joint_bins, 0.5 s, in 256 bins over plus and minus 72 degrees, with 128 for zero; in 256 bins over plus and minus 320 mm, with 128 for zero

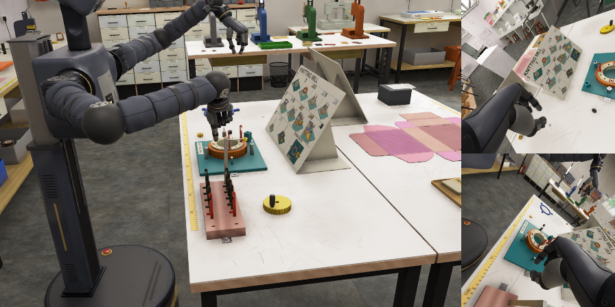R joints 93 55 -87 99 125 -68 -55, 490 -167 166, 1 7 -100, -7 100 7, 5, tips 15 32 124, 16 62 125, 6 43 74, -10 40 66, -22 39 59. L joints 103 68 -71 90 96 -84 -1, 546 375 318, 0 0 -100, -91 42 0, 5, tips 16 -32 124, 16 -61 125, 6 -44 74, -9 -40 65, -21 -39 59. Torso joints 634. Base. Camera 597 -1322 629, -5 91 -41, 100 4 -3

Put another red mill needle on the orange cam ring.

122 149 135 110 135 103 97 13 128 128 128 128 128 128 128 128 128 128 128 128 128 128 128 128 128 128 128 128 128 128 13 128 128 128 128 128 128 128 128 128 128 128 128 128 128 128 129 128 128 128
